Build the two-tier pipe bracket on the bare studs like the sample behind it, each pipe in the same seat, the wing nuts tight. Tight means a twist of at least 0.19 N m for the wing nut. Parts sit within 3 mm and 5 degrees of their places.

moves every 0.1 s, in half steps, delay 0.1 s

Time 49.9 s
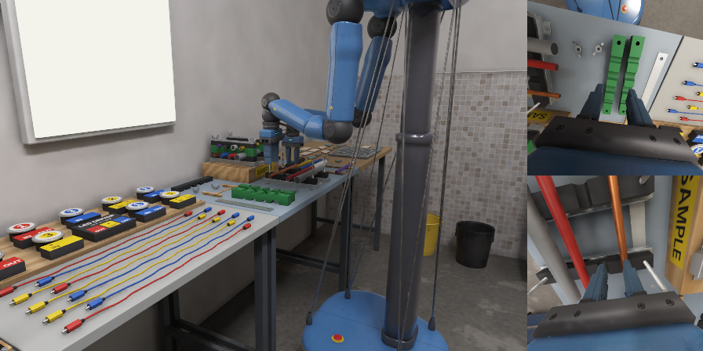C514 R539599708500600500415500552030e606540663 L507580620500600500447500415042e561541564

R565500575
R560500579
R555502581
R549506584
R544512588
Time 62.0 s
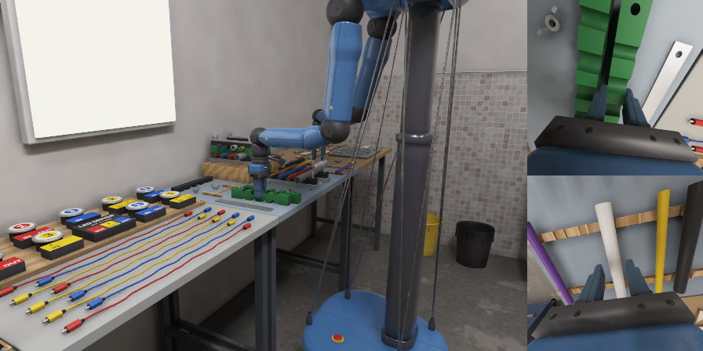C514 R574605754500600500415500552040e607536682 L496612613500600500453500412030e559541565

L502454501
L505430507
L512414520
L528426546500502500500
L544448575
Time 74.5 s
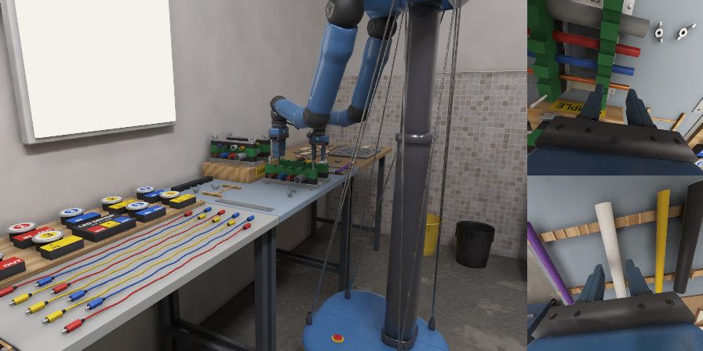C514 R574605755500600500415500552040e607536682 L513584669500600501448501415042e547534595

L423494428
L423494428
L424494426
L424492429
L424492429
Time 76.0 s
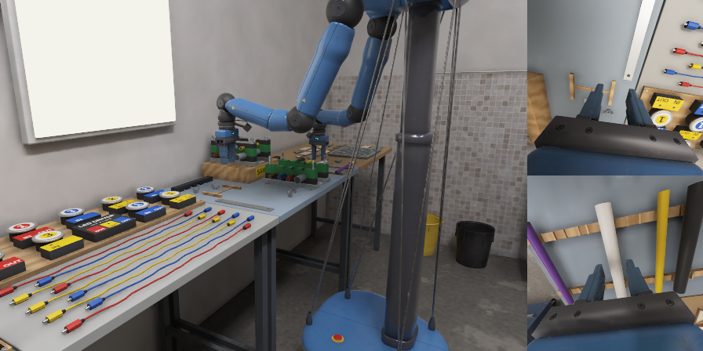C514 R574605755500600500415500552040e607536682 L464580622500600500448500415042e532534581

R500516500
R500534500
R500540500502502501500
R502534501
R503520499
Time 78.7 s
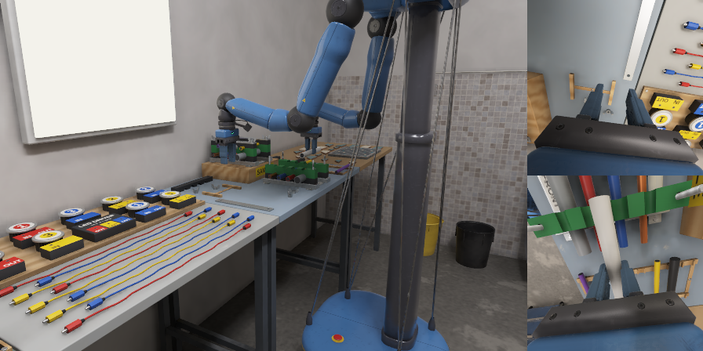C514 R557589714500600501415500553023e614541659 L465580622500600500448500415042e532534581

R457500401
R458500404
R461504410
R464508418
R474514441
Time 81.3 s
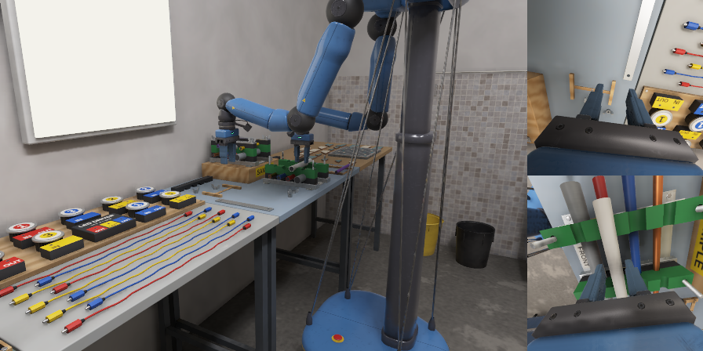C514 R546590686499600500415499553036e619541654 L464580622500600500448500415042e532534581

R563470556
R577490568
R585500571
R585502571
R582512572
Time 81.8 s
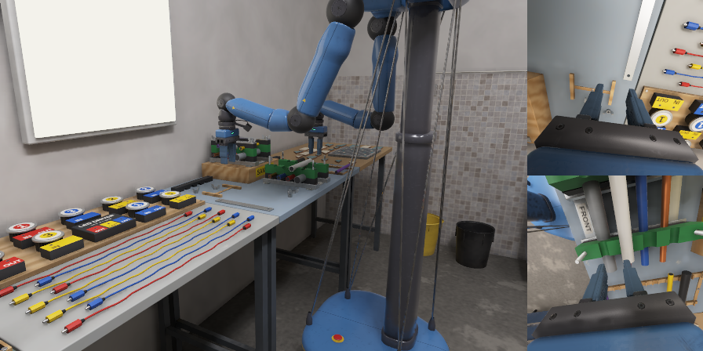C514 R566586704499600499415499553030e624541649 L465580622500600500448500415042e532534581

R580526571502498496500
R579536569
R577540568
R577542568
R577542568
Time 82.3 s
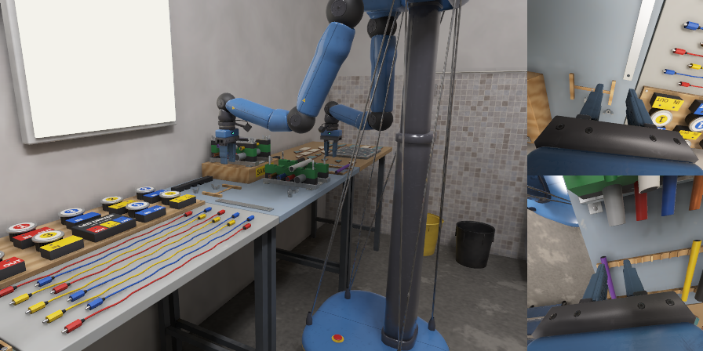C514 R588596722499600499415500552030e621541650 L465580622500600500448500415042e532534581

R576542567
R570542564
R553540546
R531534527
R513518514
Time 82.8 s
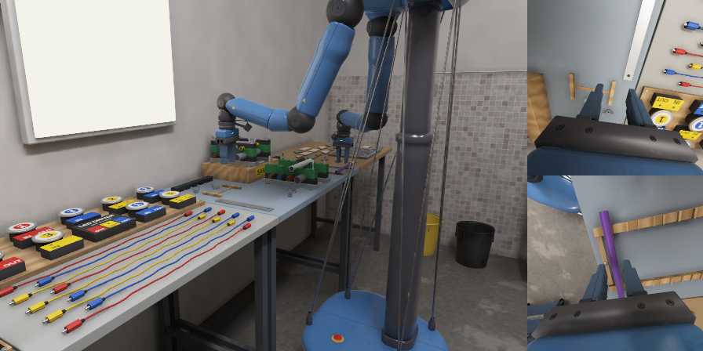C514 R603606736500600500415500552030e618541658 L465580622500600500448500415042e532534581

R504504505
hold
hold
R500516500
R500532500
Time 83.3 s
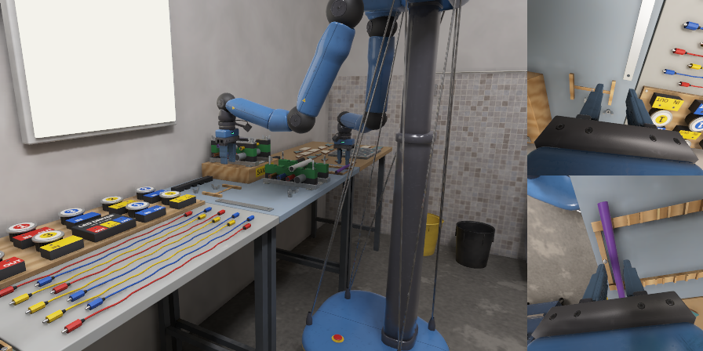C514 R604608737500600500415500552030e618541658 L465580622500600500448500415042e532534581

R500534500
R498530499
R498518499
hold
hold
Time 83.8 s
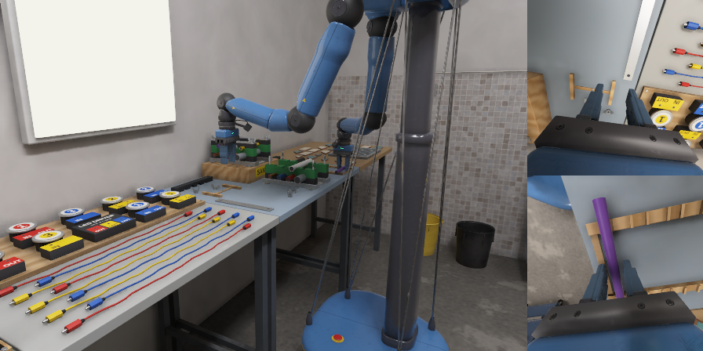C514 R604615737500600500415500552030e618541659 L465580622500600500448500415042e532534581

R500498500500500500469
hold
hold
hold
hold
hold
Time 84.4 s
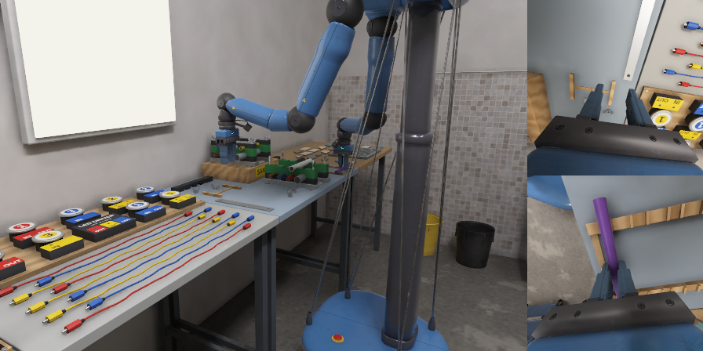C514 R604615737500600500415500552015e618541659 L465580622500600500448500415042e532534581

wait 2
R495480497
R484460492
R465442481
R447430472
R437426465
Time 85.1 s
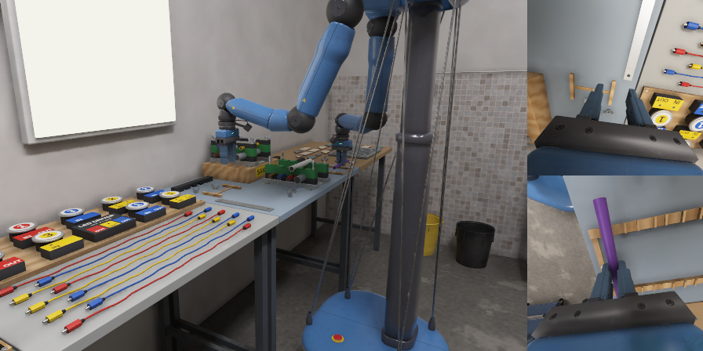C514 R598605734500600500415500552015e619541656 L465580622500600500448500415042e532534581

R429430463
R422440459
R416452458
R409472454
R404490450
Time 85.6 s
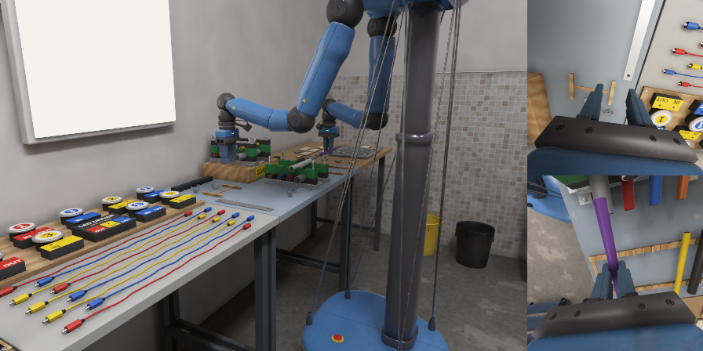C514 R577588723501600501415500552015e618541656 L465580622500600500448500415042e532534581

R403498449
R402500451
R403502452
R403502452
R402506451
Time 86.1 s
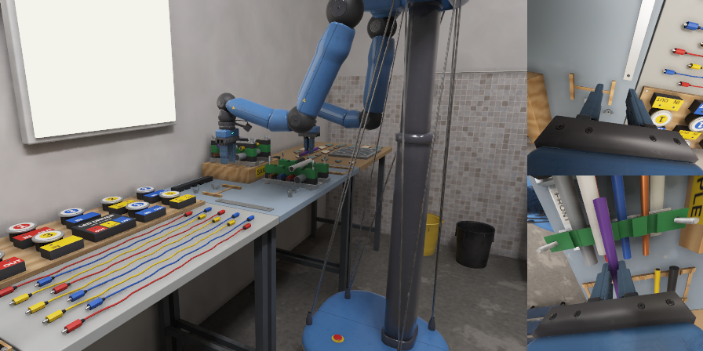C514 R551588709501600500415500552015e611541660 L465580622500600500448500415042e532534581

R403510452
R409514454
R419518460
R442522472
R468524483
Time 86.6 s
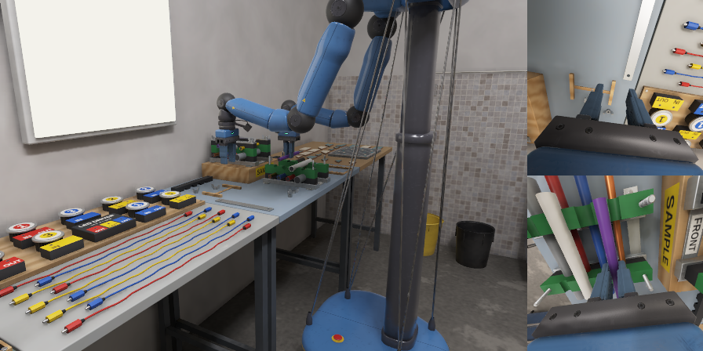C514 R527592697501600500415501552015e598538664 L464580622500600500448500415042e532534581

R486514493
hold
hold
hold
R502508501
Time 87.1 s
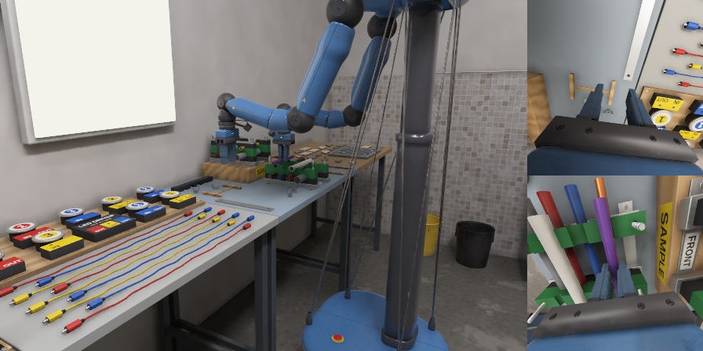C514 R524594696500600500415500552015e597538664 L465580622500600500448500415042e532534581

R502516501
R502518501
R502516501499500502513
R503510499
R501502498500500500500
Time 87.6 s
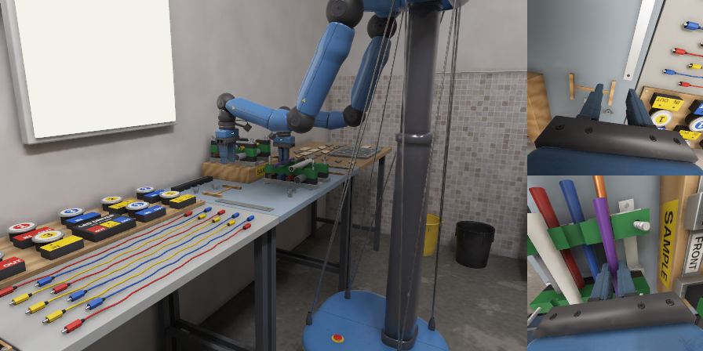C514 R524598696500600500415500552015e598538664 L464580622500600500448500415042e532534581

hold
hold
hold
hold
hold
R502484501
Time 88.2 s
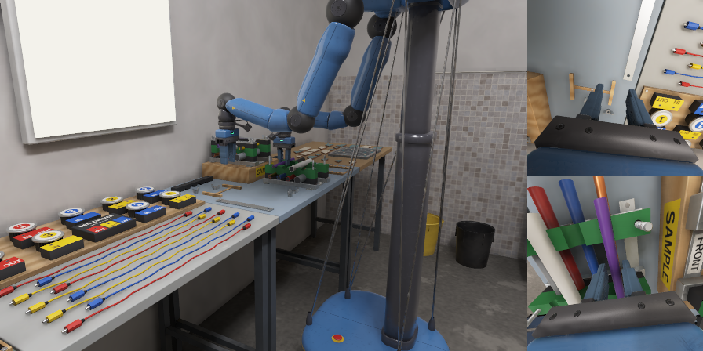C514 R524598696500600500415500552028e598538664 L464580622500600500448500415042e532534581

R504466505
R516452513
R528444524
R540446532
R542454536
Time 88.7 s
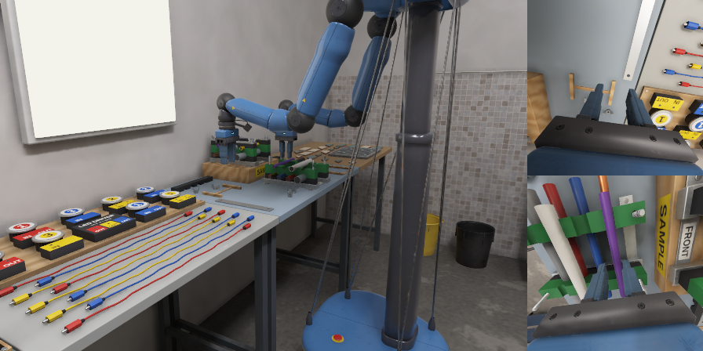C514 R529587700500600500415500552028e601539664 L464580622500600500448500415042e532534581

R534466527
R522476518
R511488510
hold
hold
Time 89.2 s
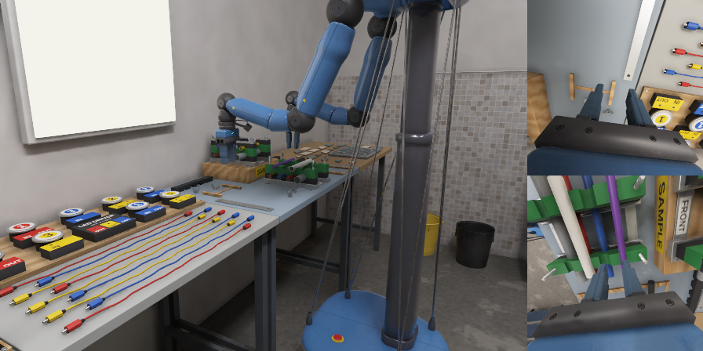C514 R535580705500600500415500552028e602539665 L465580622500600500448500415042e532534581

B500500499
B502492490
B504481475
B505473467
B505476471
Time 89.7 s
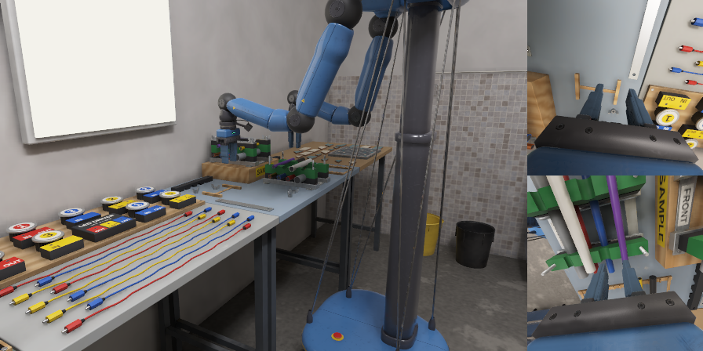C514 R542580712500600501417500556028e609539671 L467580632500600501444501417042e534534592

B503487485
B505496494
B511497493
B519494487
B525491483
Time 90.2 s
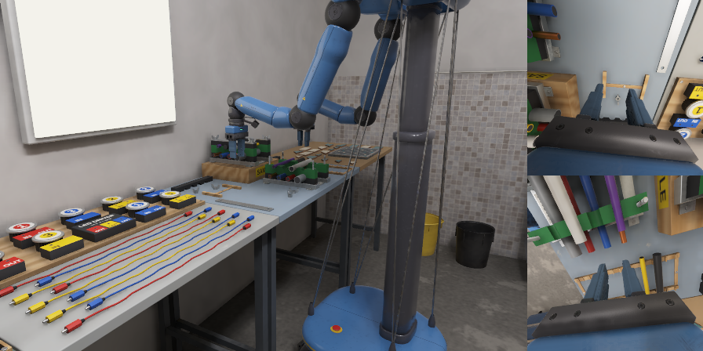C514 R550579724500600500421500561028e611539679 L470580649499600501439500421042e532534603

B528488481
B528487481
B523488484
L503496495500500500500 B515492489
B506497495
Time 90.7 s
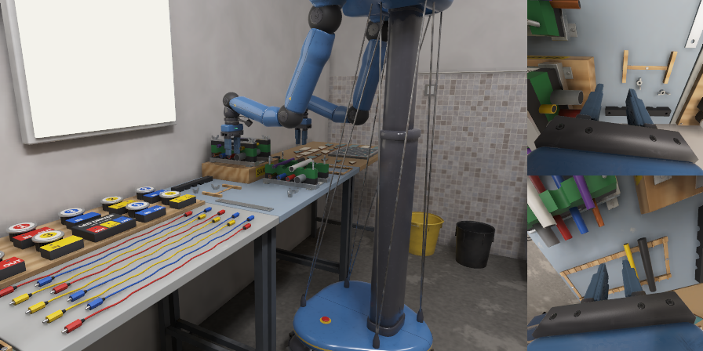C514 R550581744500600499425501566028e608539692 L466581675500600499434499425042e525534621

hold
hold
hold
hold
hold
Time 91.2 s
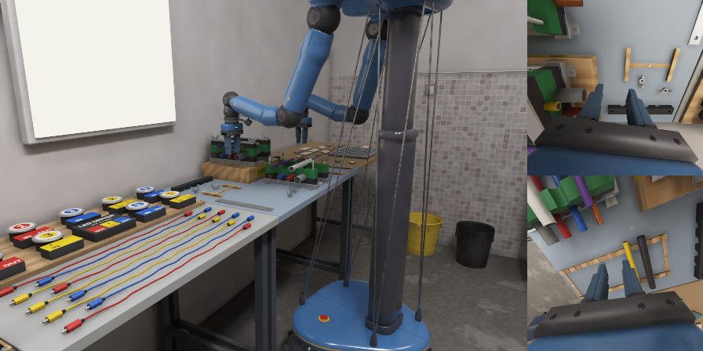C514 R550580742500600500425500566028e608539691 L466580673500600500434500425042e525534621

hold
hold
hold
hold
R503512511500498500500
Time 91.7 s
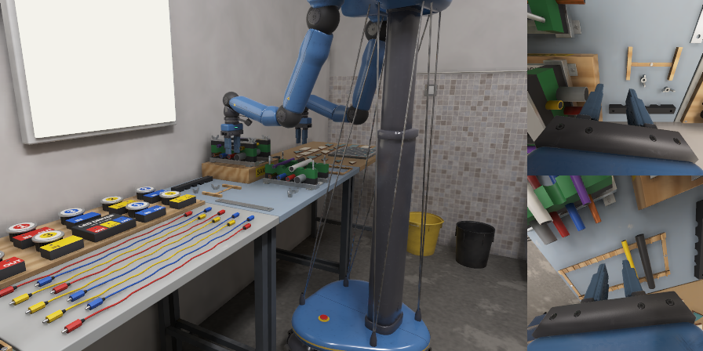C514 R550580743500600500425500566028e608539691 L465580674500600500434500425042e525534621

R507528526500494500500
R508542540500492500500
R510554550500490500500
R513560557500488500500
R514562559502488501500
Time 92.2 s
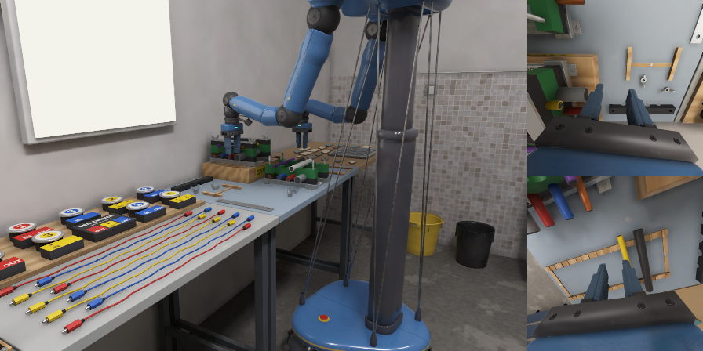C514 R552591753500600499421501561028e607538696 L465580674500600500434500425042e525534621

R513562557502488501500
R513558549502488501500
R507544538502492501500
R504530522503496499500
R502514510
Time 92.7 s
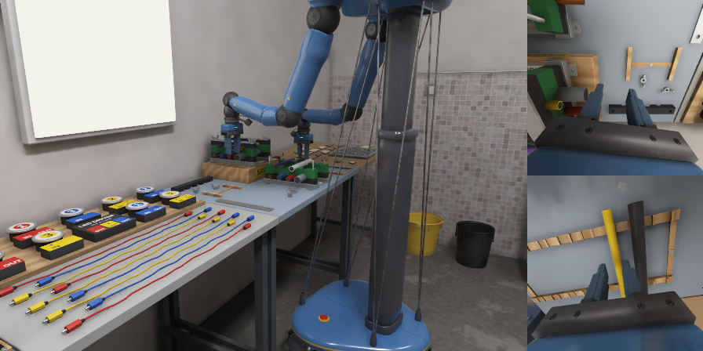C514 R555606766500600500415500553028e603535704 L465580674500600500434500425042e525534621

R502502501500498500500
hold
R500498500
hold
hold
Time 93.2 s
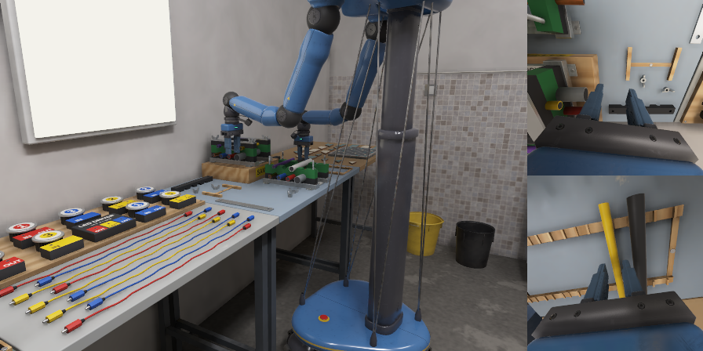C514 R555607766500600500415500552028e603535704 L465580674500600500434500425042e525534621

R501500503
hold
hold
hold
R500514500
R500530500
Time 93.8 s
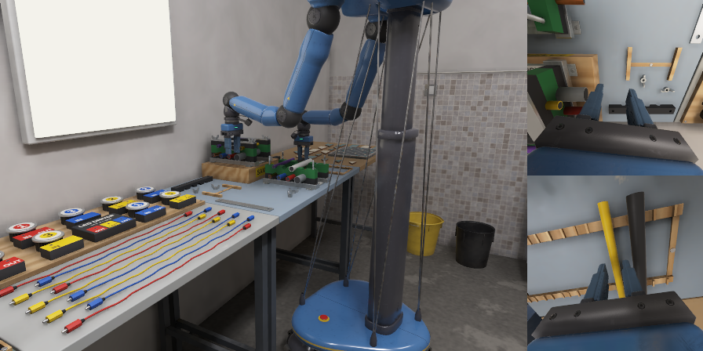C514 R555608767500600500415500552028e603535704 L465580674500600500434500425042e525534621

R499534497
R498530499
R500518500
hold
hold
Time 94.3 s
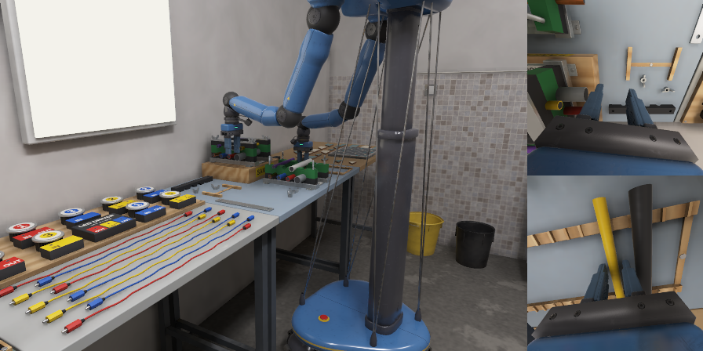C514 R555615767500600500415500552028e602534706 L465580674500600500434500425042e525534621

R501500498500502500472
hold
R500500500500500500500
hold
hold
hold
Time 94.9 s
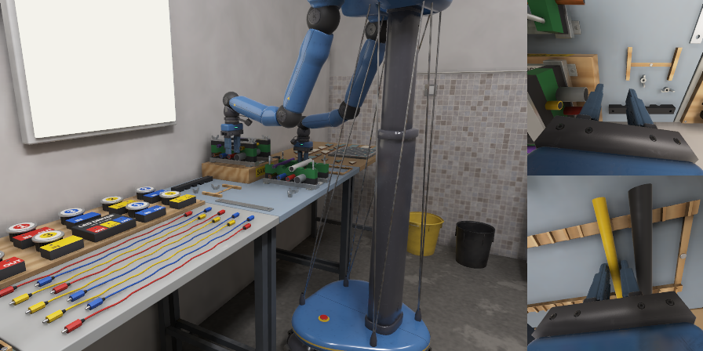C514 R555615767500600500415500552015e602534706 L465580674500600500434500425042e525534621

hold
hold
R500480491
R499458479
R500442457
R501432437
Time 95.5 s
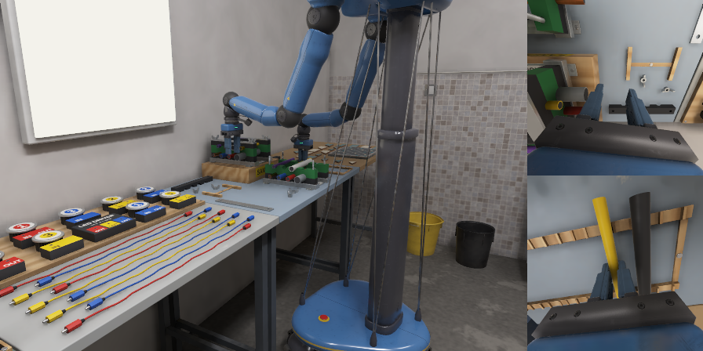C514 R555609764500600500415500553015e605536700 L465580674500600500434500425042e525534621

R500428426
R499430420
R498440413
R497454406
R499472398
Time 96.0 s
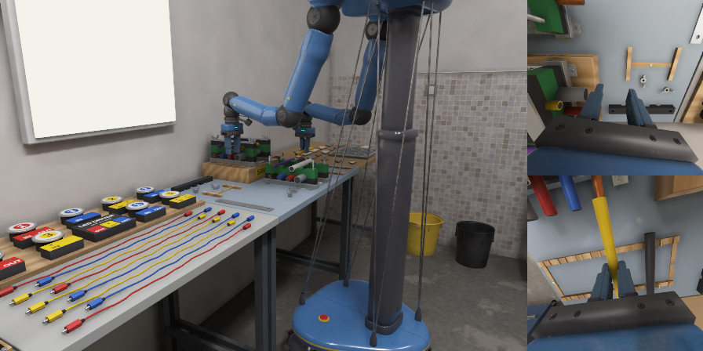C514 R555591742500600501415499552015e614540686 L465580674500600500434500425042e525534621

R499488394
R498496391
R498498391
R498498391
R498500391
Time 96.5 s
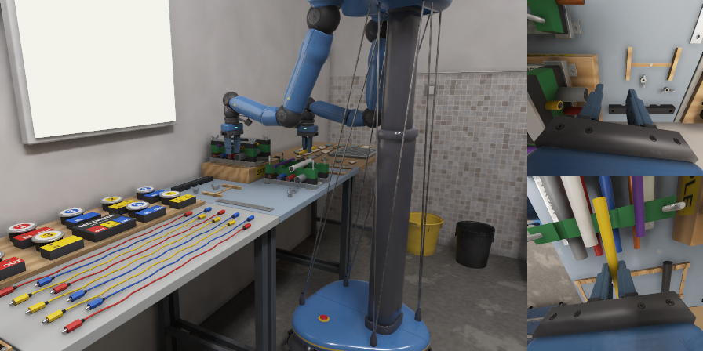C514 R554588713500600501415500552015e626541677 L465580674500600500434500425042e525534621

R498502391
R498504393
R498512400
R499522411
R498530440
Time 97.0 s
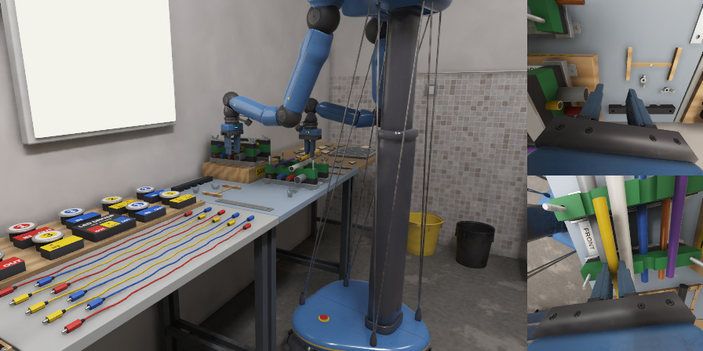C514 R554589684500600501415500552015e633540678 L465580674500600500434500425042e525534621

R499530468
R500520487
hold
hold
hold
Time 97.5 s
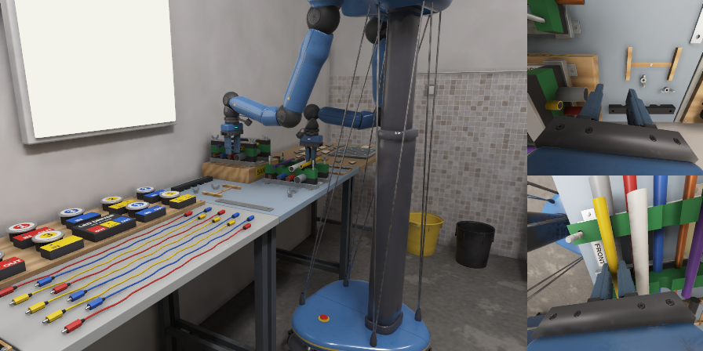C514 R554594678500600500415500552015e634540678 L465580674500600500434500425042e525534621

R500508500
R500516500
R498518499
R500514500500500500511
R500508500
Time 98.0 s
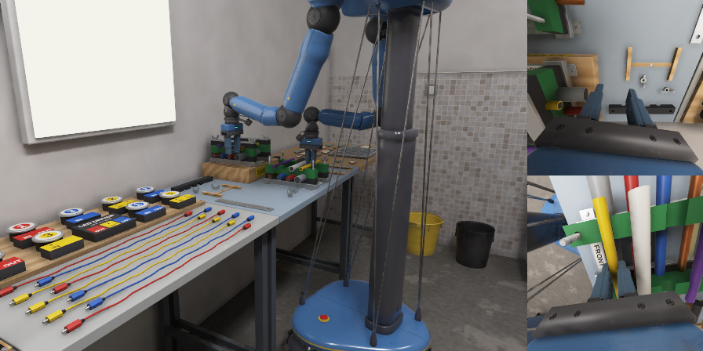C514 R554598678500600500415500552015e634540678 L465580674500600500434500425042e525534621

hold
hold
hold
hold
R500476500
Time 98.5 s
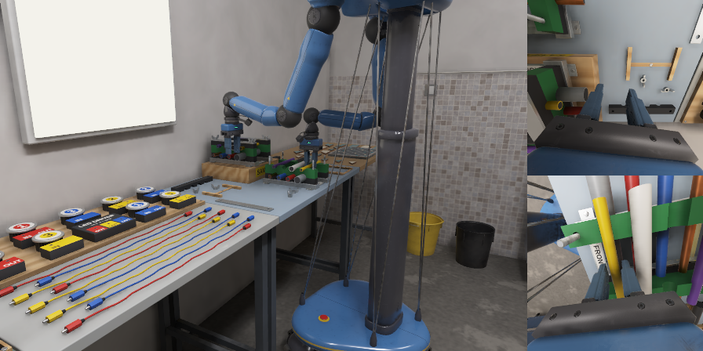C514 R554598678500600500415500552026e634540678 L465580674500600500434500425042e525534621

R500454504500500500514
R498446530
R495450561
R493470587
R491490604
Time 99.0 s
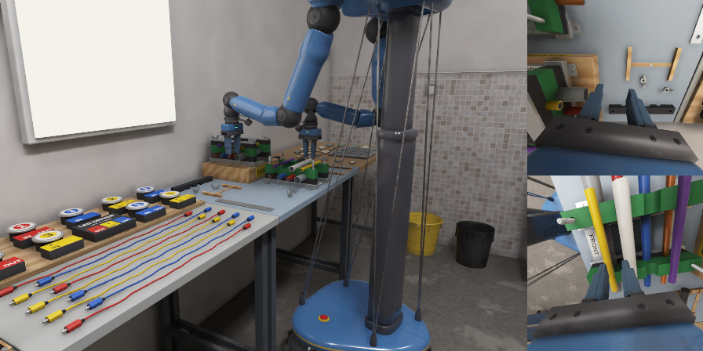C514 R553586690500600500415500552039e631541677 L465580674500600500434500425042e525534621

R490500610
R489500612
R491504613
R491508613
R490518610
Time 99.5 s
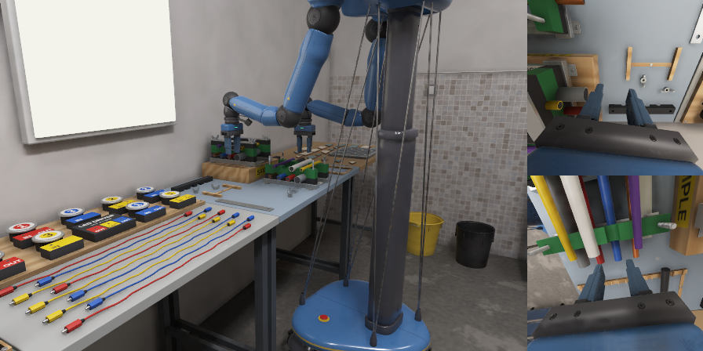C514 R550587720500600499415500552040e618541681 L465580674500600500434500425042e525534621

R489528607
R490532605
R491532608
R491534608
R490532605
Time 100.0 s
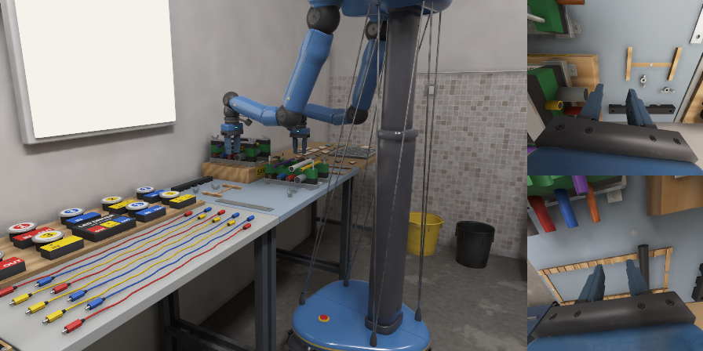C514 R547595750500600499415501552040e605538695 L465580674500600500434500425042e525534621

R491532604
R489532598
R492532572
R496528543
R499518520
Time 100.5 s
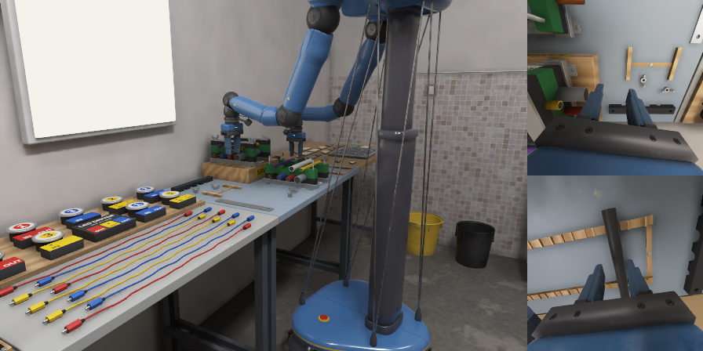C514 R545604772500600499415501552040e595530712 L465580674500600500434500425042e525534621

hold
hold
hold
R498518499
R497536501
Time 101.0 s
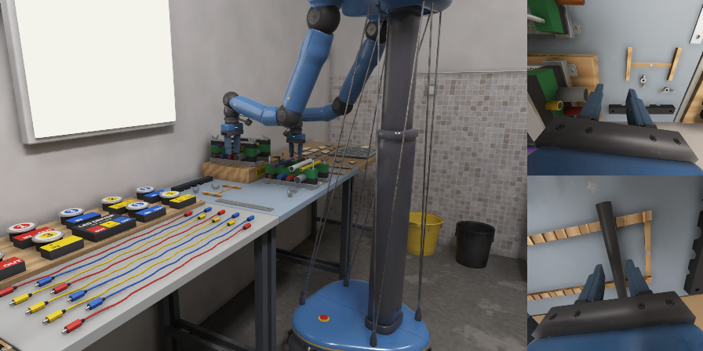C514 R545606772500600500415500552040e595529713 L466580674500600500434500425042e525534621

R500540500
R500534500
R500518500
R500504500
hold
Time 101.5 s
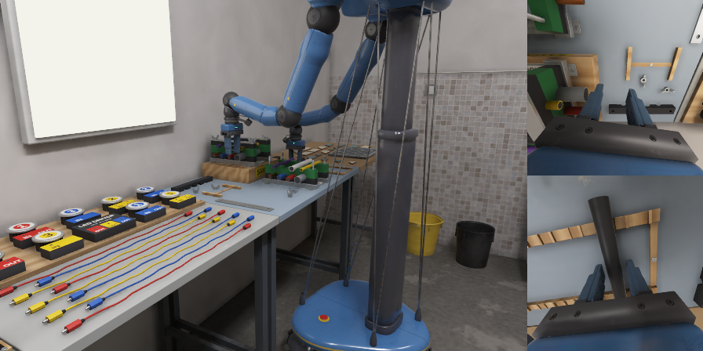C514 R545613773500600500415500552040e593528715 L465580674500600500434500425042e525534621

R501500498500498500460
hold
hold
hold
hold
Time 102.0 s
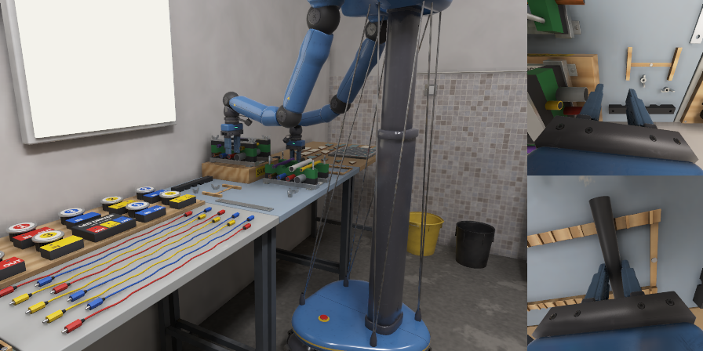C514 R545614773500600500414500552024e593528715 L465580674500600500434500425042e525534621

hold
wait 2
R499480493
R499460481
R494442461
R491430439
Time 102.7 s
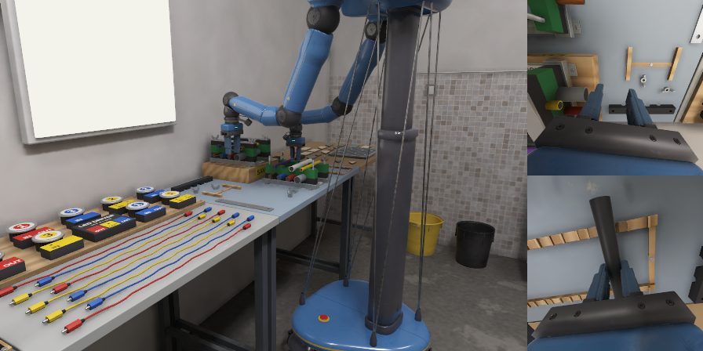C514 R544606768500600500414500552023e596531709 L465580674500600500434500425042e525534621

R491424427
R490424425
R488424424
R489428422
R488442415
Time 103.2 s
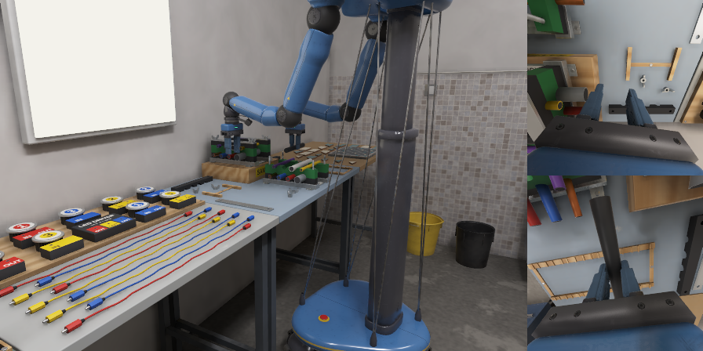C514 R542585748500600501414500552023e602537696 L465580674500600500434500425042e525534621

R488460406
R488480399
R485496395
R484512392
R485524395
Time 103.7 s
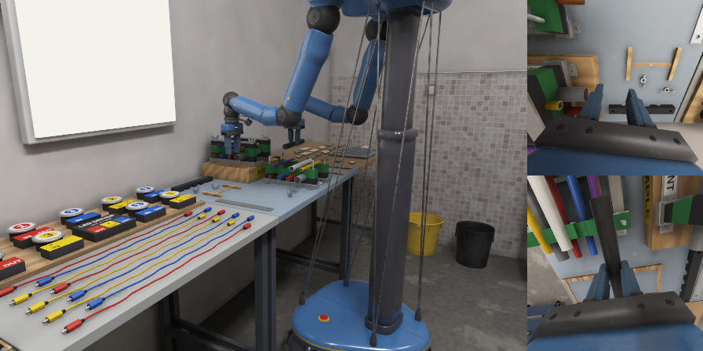C514 R538581720500600501414500552023e608539686 L465580674500600500434500425042e525534621

R486530398
R485530400
R488532406
R489532417
R492530442
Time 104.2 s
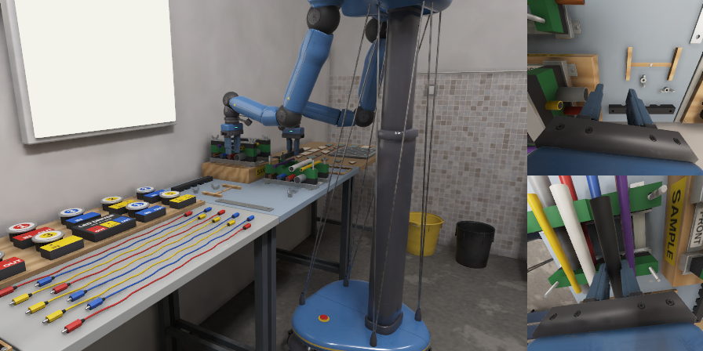C514 R535589694501600501414500552023e613540680 L465580674500600500434500425042e525534621

R494526468499502502500
R498516487
R499506497
hold
hold
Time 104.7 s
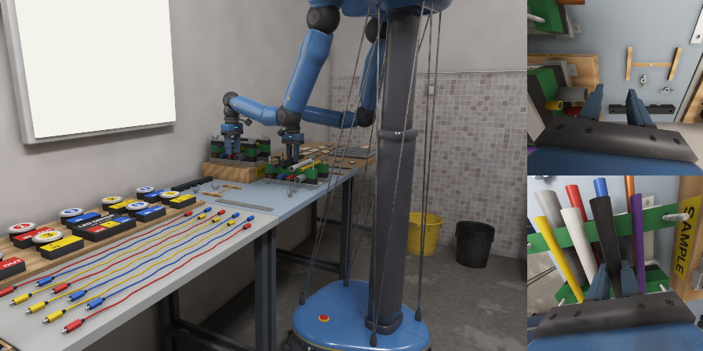C514 R534593690500600500415500552023e613540680 L465580674500600500434500425042e525534621

R500506500500498500500
R500512500
R502514501
R502514501
R500514500
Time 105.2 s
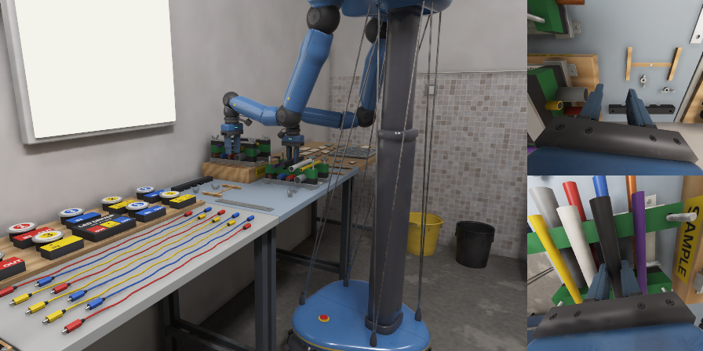C514 R534596690500600500414500552023e613540680 L465580674500600500434500425042e525534621

R500514500500500500510
R500508500500500500507
hold
hold
hold
hold
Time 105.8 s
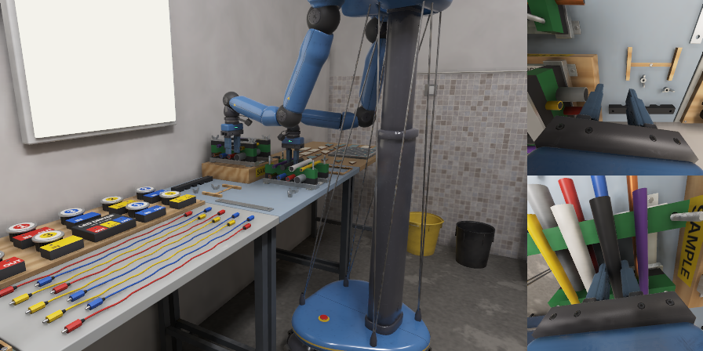C514 R534598690500600500414500552023e613540680 L465580674500600500434500425042e525534621

hold
hold
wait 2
R502476501 L491500500500518500531
R507456508 L479500498500540500500
R524450533 L464502495500560500500
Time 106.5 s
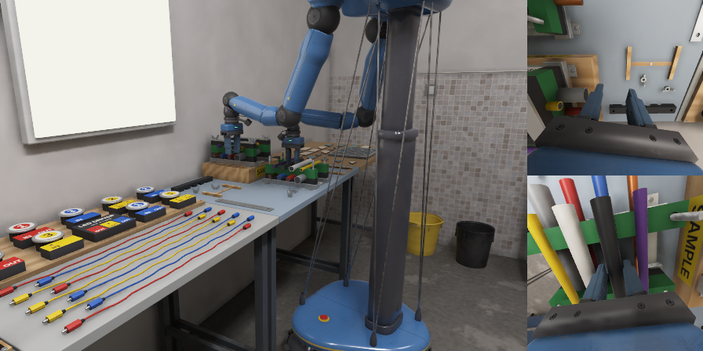C514 R534595690500600500414500552030e614541680 L464580674500600500427500432042e523533622

R543454561 L454504494500576500500
R556466579 L442504494500586500500
R561476586 L436504493500588500500
R563480587 L425504492500588500500
R560482588 L413504490499586502500
